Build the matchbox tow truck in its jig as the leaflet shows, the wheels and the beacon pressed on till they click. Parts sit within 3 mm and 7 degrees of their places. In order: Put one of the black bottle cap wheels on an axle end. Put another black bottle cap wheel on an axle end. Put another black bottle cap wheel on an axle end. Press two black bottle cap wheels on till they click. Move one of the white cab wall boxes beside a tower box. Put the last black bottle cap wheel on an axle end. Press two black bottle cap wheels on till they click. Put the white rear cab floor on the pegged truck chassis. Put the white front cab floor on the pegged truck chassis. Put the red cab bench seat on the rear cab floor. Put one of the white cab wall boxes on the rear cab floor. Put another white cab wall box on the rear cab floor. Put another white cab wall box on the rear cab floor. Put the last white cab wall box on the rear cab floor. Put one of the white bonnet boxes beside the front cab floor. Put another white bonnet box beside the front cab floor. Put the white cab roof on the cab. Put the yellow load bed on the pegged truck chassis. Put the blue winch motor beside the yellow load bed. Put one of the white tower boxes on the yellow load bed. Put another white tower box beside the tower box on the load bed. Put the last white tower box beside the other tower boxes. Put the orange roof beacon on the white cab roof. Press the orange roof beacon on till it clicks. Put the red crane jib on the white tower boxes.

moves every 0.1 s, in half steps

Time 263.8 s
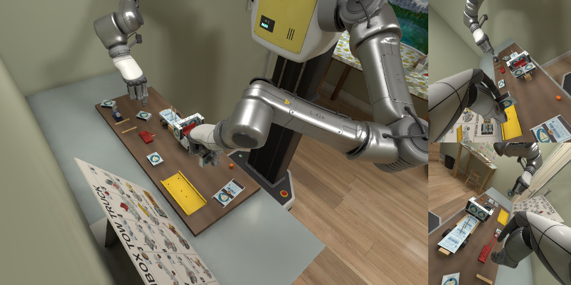C545 R442628431502600496560496420014t515529634i517573636m507547580r489544571e435553534 L501623365498600502574504433000t518461622i520437623m507452568r489454560e606586344

R413532553e505522521 L496454598500510500500
R414536552e505528511 L494460601502510501500
R418538550501502498500e503530500 L495468604503508500500
R429540545e501528491 L495480607503508500500
R442540537502500501500 L496492605500508500500
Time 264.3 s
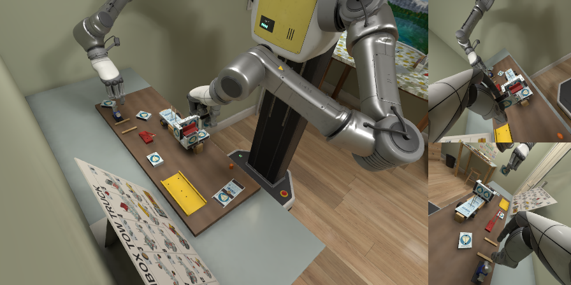C545 R420638444504600496559495420014t515529634i517573636m507547580r489544571e437559538 L500614392498600503569503428001t518461622i520437623m507451568r489454560e597587345

R461534524 L497518598500508500500
R481530513 L497542586503508500500
R494516505 L501568557502506501500
L503586527502504501500
L504582508
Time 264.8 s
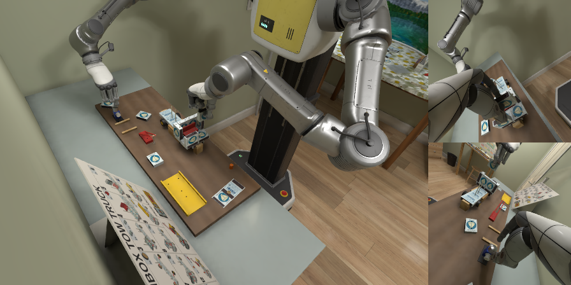C545 R413645448503600497560496420014t515529634i517573636m507547580r489544571e437563537 L499627411499600503565503424001t518461622i520437623m507451568r489454560e590598352

L504568501
R503498500 L503548500
L503530500
L503514500
L503504500
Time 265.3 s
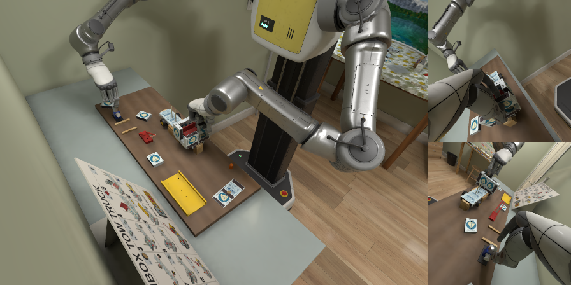C545 R413645448503600497560496420014t515529634i517573636m507547580r489544571e437563536 L499639411499600504564504423001t518461622i520437623m507451568r489454560e593604355

hold
hold
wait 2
R504496498 L504498498
hold
hold
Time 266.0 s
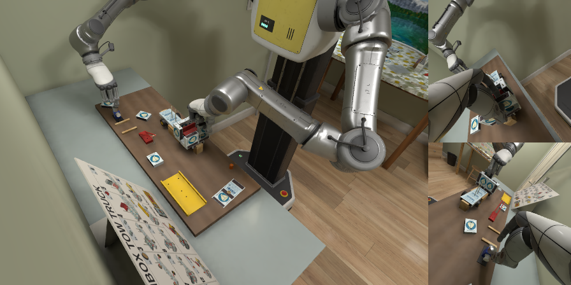C545 R414645447503600497560496420014t515529634i517573636m507547580r489544571e437563536 L499639410498600503564504424001t518461622i520437623m507451568r489454560e594604355

hold
L501500498500496500500
L501500496499494502500
L502500494500492503500
L503502495502492501500
L502504497t502488495i501510496
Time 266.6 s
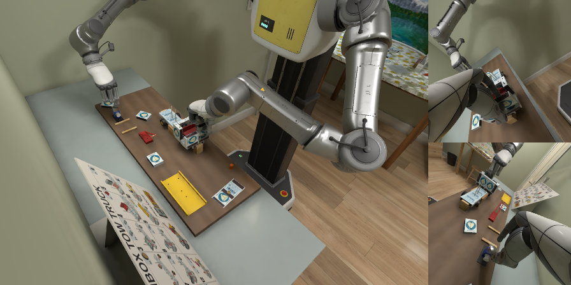C545 R414645447503600497560496420014t515529634i517573636m507547580r489544571e437563536 L499640409498600504568504427001t518461622i520437623m507451568r489454560e596605355

L502504501
L502504501
L503504500
L503506500
L503508500
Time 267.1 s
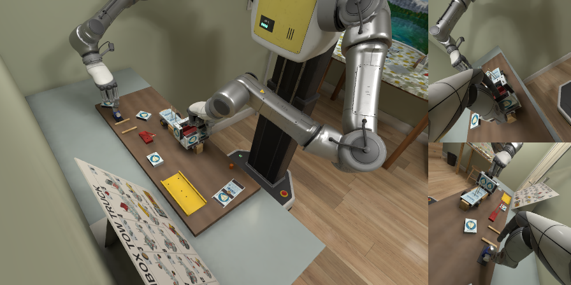C545 R414645447503600497560496420014t515529634i517573636m507547580r489544571e437563536 L499642409498600504569504427001t518461622i519437623m507451568r489454560e596605356

L503510500
L503512500
L503514502
L503512502
hold
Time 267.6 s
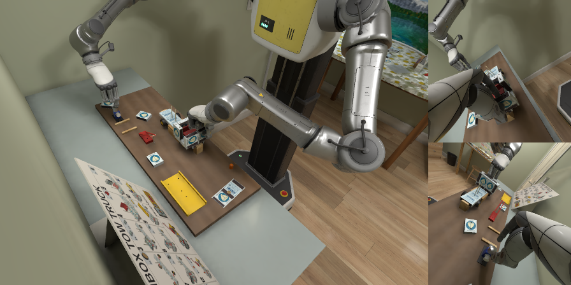C545 R414645447503600497560496420014t515529634i517573636m507547580r489544571e437563536 L499645409498600504569504427001t518461622i519437623m507451568r489454560e597607357

hold
Lt501491497i501508497
L503498500t500497499i500503499
Lt500501500i500499500
hold
Lt500501500i500499500
Li500499500
Lt500503500i500497500
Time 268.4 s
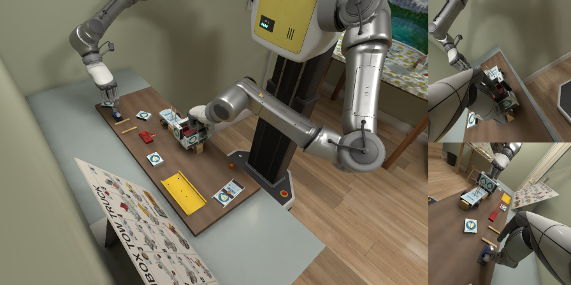C545 R414645447503600497560496420014t515529634i517573636m507547580r489544571e437563536 L499645409498600504569504427004t517463622i519435624m507451568r489454560e597607357

L502496501t500504499i500496499
L502484501t500503500i500497500m500500501r500501501
L504470498500496500500m500501506r500502505
L509462487500482500500i499500501r500501507
L516462474500464500500t500501500i499500500m500500506r500500507
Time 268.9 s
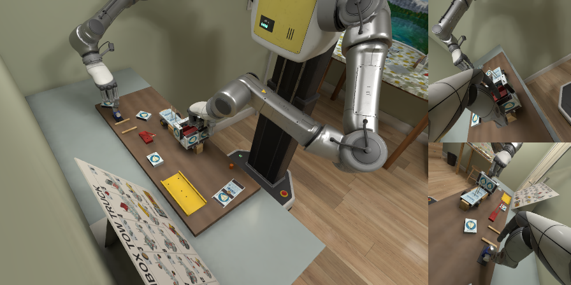C545 R413645447503600497560496420014t515529634i517573636m507547580r489544571e437563536 L499640408498600504573504432009t517467622i519431624m507452573r489455564e597605356

L523470465499452502500m500500506r500501506
L526482457499446502500m500500502
L528494454500444500500m500500502r500501503
L526502453502444501500m500500502
L526508453499444502500m500501504
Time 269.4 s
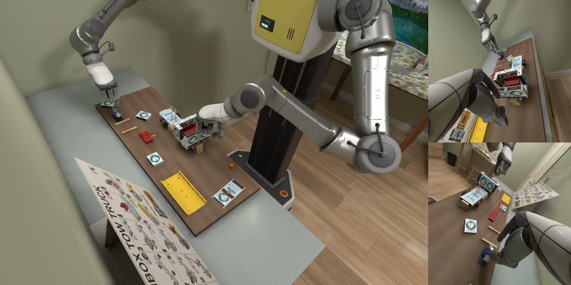C545 R414644447503600497559496420014t515529634i517573636m507547580r489544571e437563536 L505636397496600503596505473010t517468622i518431624m507453577r489456571e611611360

L525510454497444500500m500500502
L526512457497444500500m500500501
L526514457497444500500
L526516457500444500500
L525516454498444499500
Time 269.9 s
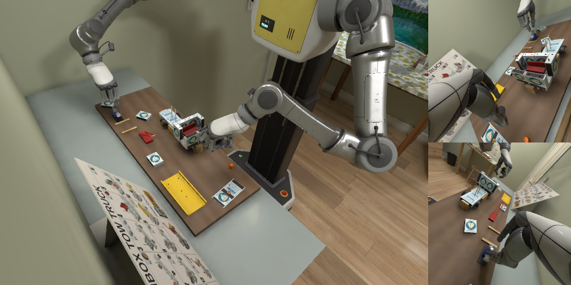C545 R414645447503600497560496420014t515529634i517573636m507547580r489544571e437563536 L511639384494600500597505525009t517468622i518431624m507453580r489456571e620621371

L524520456497444500500
L523522457497444500500
L525524459498444499500
L523524460498444499500
L522528459497444498500
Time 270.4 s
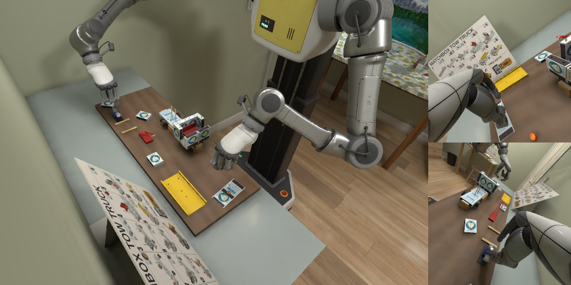C545 R414645447503600497560496420014t515529634i517573636m507547580r489544571e437563536 L517645372495600498572506569009t517468622i518431624m507453580r489456571e620630383

L521530461497444498500
L520534465498444499500
L518536468498446499500
L515536476498456499500e473516527
L510534485498468499500
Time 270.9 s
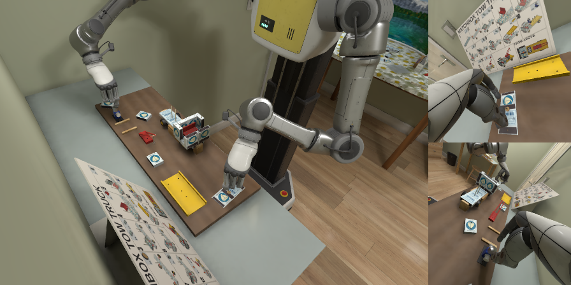C545 R414645447503600497560496420014t515529634i517573636m507547580r489544571e437563536 L522654363497600495532506595009t517468622i518431624m507453580r489456571e614636394

L506522492498484499500
L503506500498494499500
L502500501
hold
L503502500
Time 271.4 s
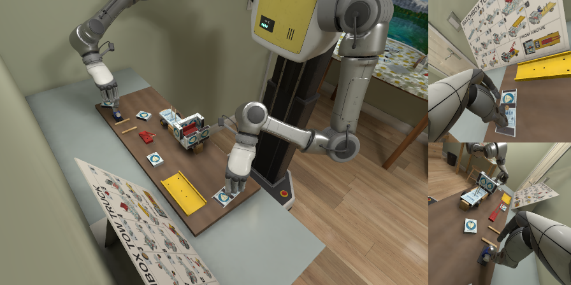C545 R414645447503600497560496420014t515529634i517573636m507547580r489544571e437563536 L522657362498600494524506597009t517468622i518431624m507453580r489456571e613637396

L504516498
L504530498
L504530498
L504522501
L503512500
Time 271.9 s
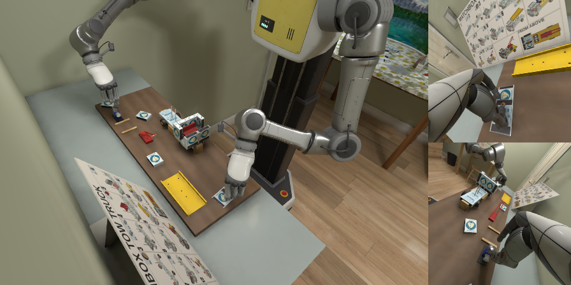C545 R414645447503600497560496420014t515529634i517573636m507547580r489544571e437563536 L523663362498600494524506597009t517468622i518431624m507453580r489456571e615638397

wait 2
L502498501
Lt500499500i500502500
Lt501496500i501505500
L502500501
Lt501496500i501505500
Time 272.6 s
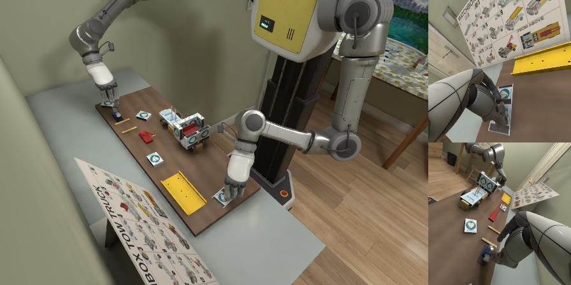C545 R414645447503600497560496420014t515529634i517573636m507547580r489544571e437563536 L522663362498600494524506597005t517465622i519435624m507453580r489456571e615638398

Lt500496500i500505500
Lt501496500i500505500
Lt500496500i500505500
Lt501496500i501505500
Lt500499500i500501499
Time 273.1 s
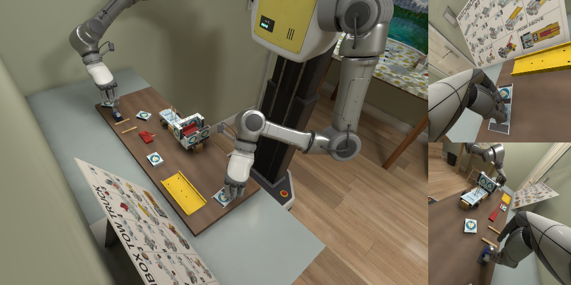C545 R414645447503600497560496420014t515529634i517573636m507547580r489544571e437563536 L522663362498600494524506597000t518460623i519440625m507453580r489456571e615638398

Lt500497498i501504497m500500499r500500499
Lt500494497i501507496m500500497r500500497
Lt501492497i502508496
Lt501492497m500500497r500500497
Lt501492497i501508496m500500497r500500497
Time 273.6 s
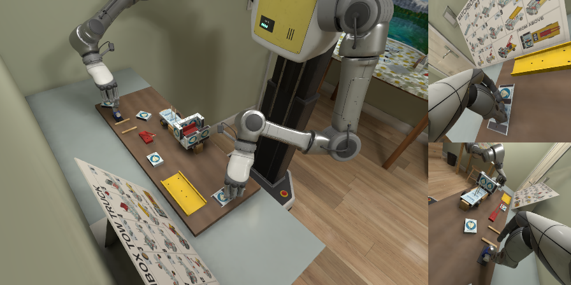C545 R414645447503600497560496420014t515529634i517573636m507547580r489544571e437563536 L522663362498600494524506597000t518461622i520440624m507453576r489456568e615638398

Lt501492497m500500497r500500497
L503494500t501492497m500500497r500500497
L503486500t501492497m500500497r500499497
L502470501500504500500
L501458506498512499500t501492497m500500497r500499497e495490477
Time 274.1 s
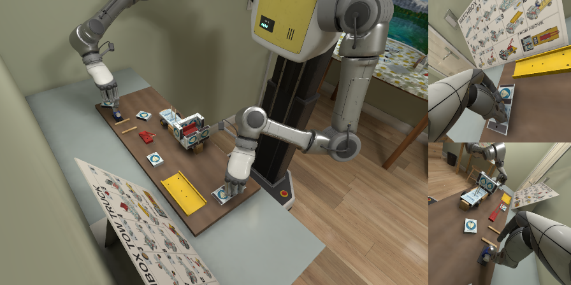C545 R414645447503600497560496420014t515529634i517573636m507547580r489544571e437563536 L522659362498600494526506596000t518461622i519440624m507453572r489455563e614637397

L497454510500530500500e511482461
L495454511500546500500t501492497m500500497r500499498e525476451
L492456514500554500500e530470448
L492460519501558498500t501492497m500499498r500499499
L489464522503558500500
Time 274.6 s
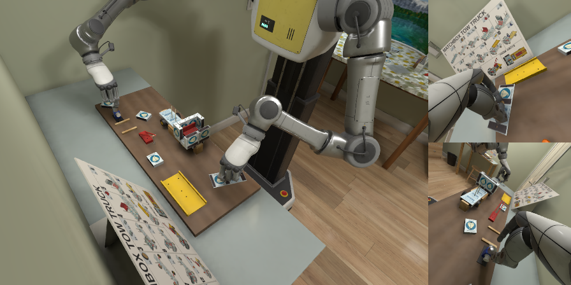C545 R414644447503600497560496420014t515529634i517573636m507547580r489544571e437563536 L520648366497600494566506575000t518461622i519440624m507452568r489454561e620631385

L487466525502558501500
L486468527502558501500
L485470528502558501500
L482472529502558501500
L482474532502558501500
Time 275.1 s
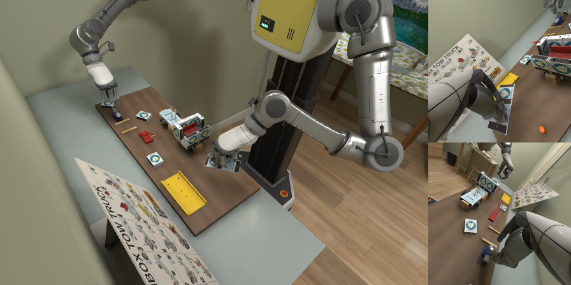C545 R414645447503600497560496420014t515529634i517573636m507547580r489544571e437563536 L515641373495600496595506532000t518461622i519440624m507452568r489454560e625621372

L481474533503558502500
L481476533504558501500
L481478533503558500500
L480480532502558501500
L478482534502558501500
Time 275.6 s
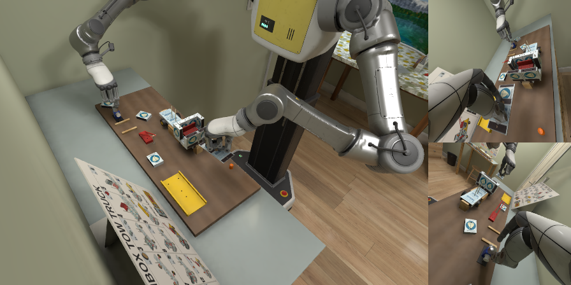C545 R414645447503600497560496420014t515529634i517573636m507547580r489544571e437563536 L509635382495600500598505479000t518461622i519440624m507452568r489454560e621607358

L479482537503556500500
L477482535503556500500
L477484535504558501500
L477486535503558500500
L477486535502558501500
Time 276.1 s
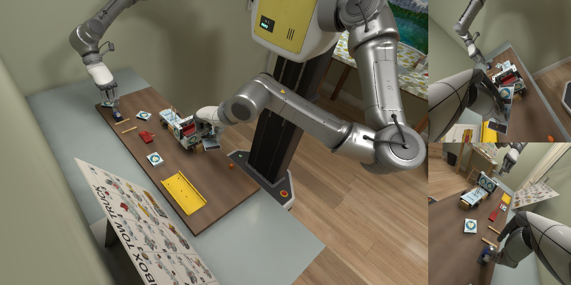C545 R414645447503600497560496420014t515529634i517573636m507547580r489544571e437563536 L503632392496600503574505432000t518461622i519440624m507452568r489454560e607595348

L478488538502558501500
L478488538503556500500
L476490537501556498500
L476490537501558498500
L478492538500558500500
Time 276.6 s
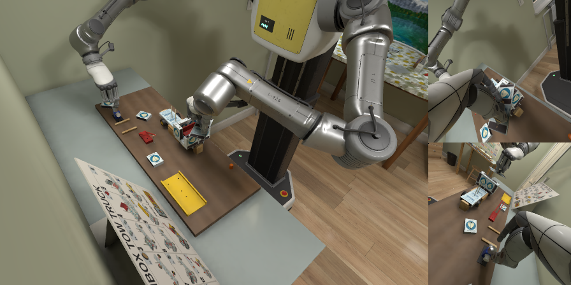C545 R414645447503600497560496420014t515529634i517573636m507547580r489544571e437563536 L497630402498600505529505404000t518461622i519440624m507452568r489454560e587589347

L478494538500556500500
L478496538501556498500
L477496540501556498500
L478500538500556500500
L480506535500554500500
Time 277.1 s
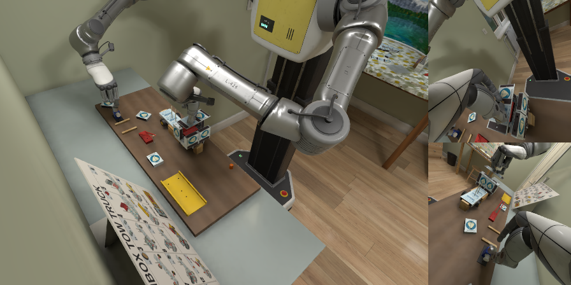C545 R413645447503600497560496420014t515529634i517573636m507547580r489544571e437563536 L490630412501600506477506403000t518461622i519440624m507452568r489454560e564586354

L487516525500536500500
L495522514500518500500
L500514503
R506496499 L502504501
hold
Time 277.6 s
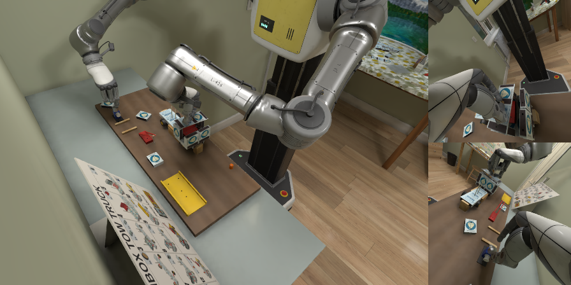C545 R414644447503600497560496420014t515529634i517573636m507547580r489544571e437563537 L489633415502600506465506407000t518461622i519440624m507452568r489454560e556586359

hold
L503498500500494500500
L503498500500488500500
L504498501502486501500
L504500501502488501500
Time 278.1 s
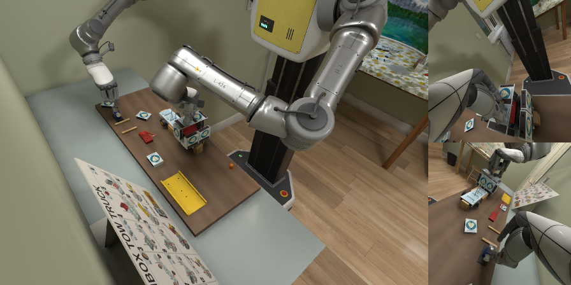C545 R414645447503600497560496420014t515529634i517573636m507547580r489544571e437563537 L489633415502600506472507404000t518461622i519440624m507452568r489454560e558587358

L503500500502492501500
hold
hold
L503500500500498500500
L504502498
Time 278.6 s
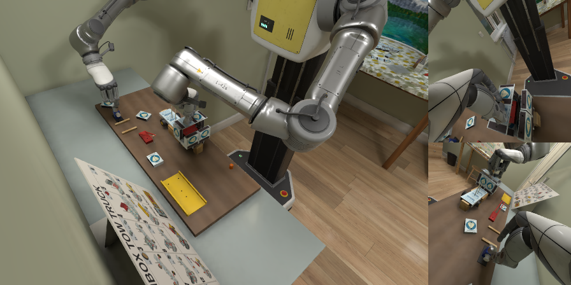C545 R414645447503600497560496420014t515529634i517573636m507547580r489544571e437563537 L488634415501600507475507403000t518461622i519440624m507452568r489454560e559588358

L504504498
L503504500
L503506500
L503506500
L504508501
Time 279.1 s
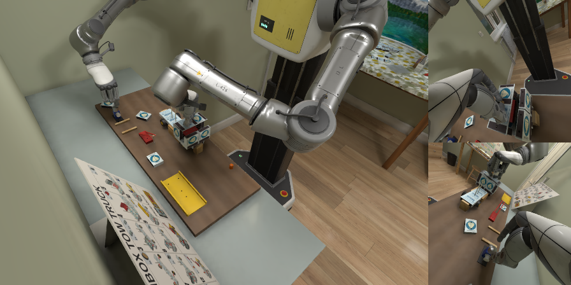C545 R414645447503600497560496420014t515529634i517573636m507547580r489544571e437563537 L488636415501600507475507403000t518461622i519440624m507452568r489454560e559589358

L504508501
hold
L503500500
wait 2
Lt501496498i501504498
L503498500t500499500i500501500
Lt500501500i500499500
hold
Lt500502500i500498500
Lt499504500i499495500m500501505r500501504
